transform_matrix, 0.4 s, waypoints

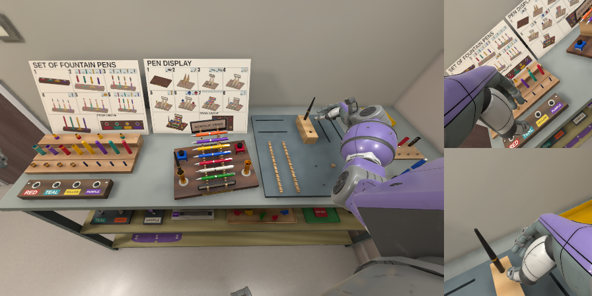R 499 -617 105, 62 35 -70, 49 -87 0, 24, tips 15 27 124, 24 67 125, 6 66 125, -10 40 66. L 472 366 267, 0 0 -100, -86 50 0, 28, tips 15 -25 124, 24 -68 125, 6 -68 125, -10 -40 66. Base. Head -21 50. Camera 100 -28 590, 60 -23 -77, -36 -93 0
right matrix: 0.614 0.489 0.619 0.499 0.341 -0.872 0.350 -0.617 0.712 -0.004 -0.703 0.105; gripper: 0.024; thumb: 0.015 0.027 0.124; index: 0.024 0.067 0.125; middle: 0.006 0.066 0.125; ring: -0.010 0.040 0.066
left matrix: -0.503 -0.864 -0.001 0.472 -0.864 0.503 -0.001 0.366 0.001 0.000 -1.000 0.267; gripper: 0.028; thumb: 0.015 -0.025 0.124; index: 0.024 -0.068 0.125; middle: 0.006 -0.068 0.125; ring: -0.010 -0.040 0.066
base: 0.000 0.000 0.000
head: -0.367 0.873

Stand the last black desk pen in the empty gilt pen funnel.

right matrix: 0.616 0.488 0.618 0.529 0.345 -0.873 0.346 -0.600 0.708 -0.001 -0.706 0.102; index: 0.024 0.066 0.125; middle: 0.007 0.067 0.125
left matrix: -0.503 -0.864 -0.001 0.472 -0.864 0.503 -0.001 0.366 0.001 0.001 -1.000 0.267; ring: -0.010 -0.040 0.067
head: -0.366 0.871
